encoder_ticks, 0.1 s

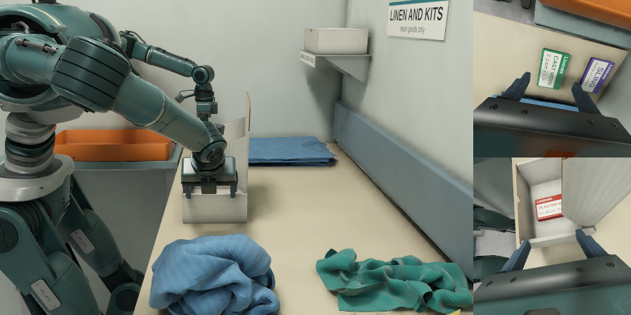R joints 91 55 -122 113 -61 29 -60, 388 -118 82, 2 67 -74, 100 -1 1, 90. L joints 56 86 -75 106 83 -72 20, 360 455 76, 1 0 -100, 1 100 0, 82. Torso joints 417. Base. Camera 410 -1098 455, 4 96 -28, 100 -4 0
3085,2675,656,3328,1348,2377,1367,90,2687,3032,1196,3256,2987,1227,2275,82,417,0,0,2048

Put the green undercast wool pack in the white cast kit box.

3079,2663,647,3319,1340,2372,1374,90,2641,2994,1168,3216,2955,1293,2285,81,416,0,0,2048
